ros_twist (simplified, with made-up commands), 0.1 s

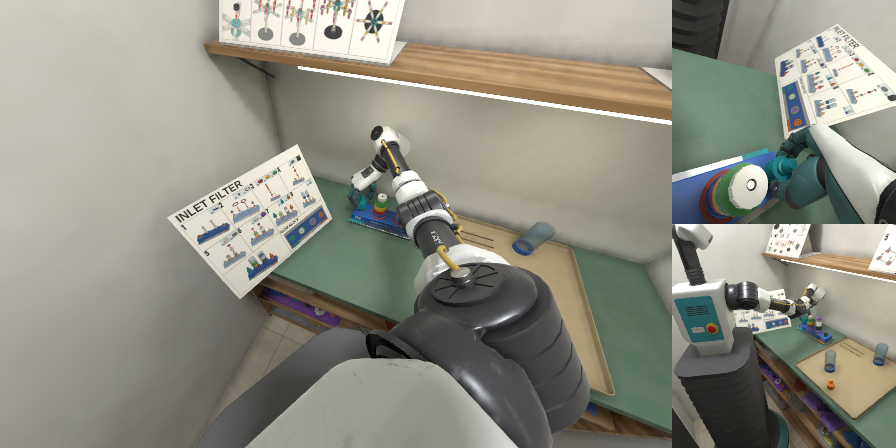R 463 -495 79, 0 1 -100, 30 95 1, 27, tips 15 25 124, 23 68 125, 6 67 125, -10 40 63, -21 40 56. Base. Head -38 50. Camera 59 -53 669, 49 -39 -78, -62 -79 1

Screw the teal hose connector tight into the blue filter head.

twist: {linear: {x: 0.000, y: 0.000, z: 0.000}, angular: {x: 0.00, y: 0.00, z: -1.28}}
gripper: {position: 0.013}
thumb: {thumb_x: 0.000, thumb_y: 0.000, thumb_z: 0.000}
index: {index_x: 0.000, index_y: 0.000, index_z: 0.000}
middle: {middle_x: 0.000, middle_y: 0.000, middle_z: 0.000}
ring: {ring_x: 0.000, ring_y: 0.000, ring_z: 0.000}
little: {little_x: 0.000, little_y: 0.000, little_z: 0.000}
cmd_vel: {linear: {x: 0.000, y: 0.000}, angular: {z: 0.00}}
head: {pan: 0.00, tilt: 0.00}
